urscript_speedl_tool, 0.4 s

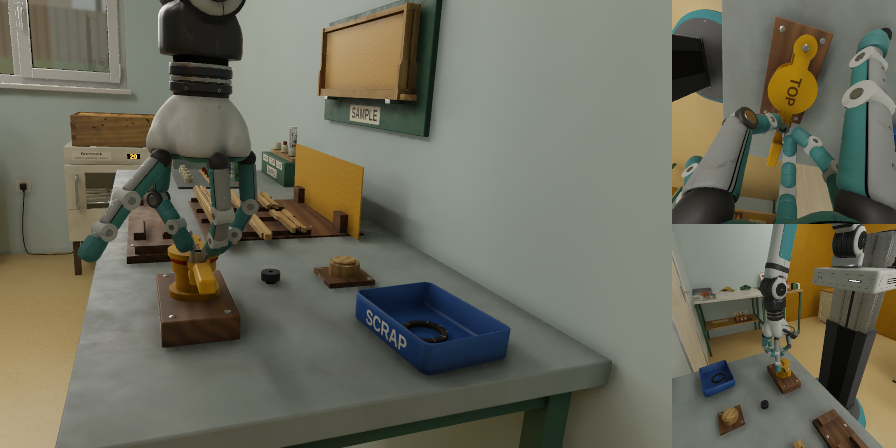R -134 154 517, -1 100 -1, 94 1 -33, 18, tips 0 -18 146, 107 -35 134, 12 13 146, -2 15 144, -111 -36 131. Base. Camera 257, 1 24 97, 100 -6 0

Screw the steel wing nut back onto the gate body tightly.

speedl(in_tool([0.004, 0.000, 0.001, -0.02, 0.02, -0.39]), a=5)
rq_move(221)
set_thumb([0.000, -0.007, 0.000])
set_index([0.006, -0.002, -0.006])
set_middle([0.004, 0.006, 0.001])
set_ring([0.000, 0.007, 0.001])
set_little([0.000, -0.003, 0.000])
set_base([0.000, 0.000, 0.000])
